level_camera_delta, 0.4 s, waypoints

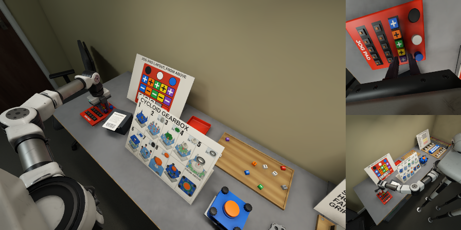R -394 680 657, 1 100 0, 64 0 77, 25. Base. Camera 727, 2 74 67, 100 -2 0

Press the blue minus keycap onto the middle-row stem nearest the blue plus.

R563381511501527500500 B500500500
